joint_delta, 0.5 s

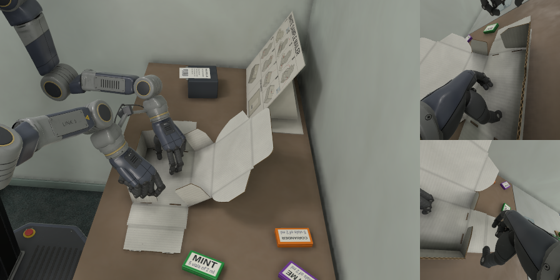R joints 40 80 -115 102 39 -69 101, 483 -164 96, -6 5 -100, 94 -34 -8, 32, tips 16 14 109, 16 78 108, 6 44 75, -10 40 66, -21 39 60. L joints -5 21 -9 74 26 -65 -40, 524 37 16, 1 0 -100, -65 76 -1, 61, tips 17 -6 124, 24 -82 125, 7 -82 125, -10 -40 65, -21 -39 58. Torso joints 640. Base. Camera 667 -943 895, -2 78 -62, 100 5 4

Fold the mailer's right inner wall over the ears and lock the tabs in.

R548493524432575457549497t500502498i500499499m500500500r500500500l500500501 L500495500481500515491498t498496501i500499500m500499500r500500500l500500500 T499 B500500500
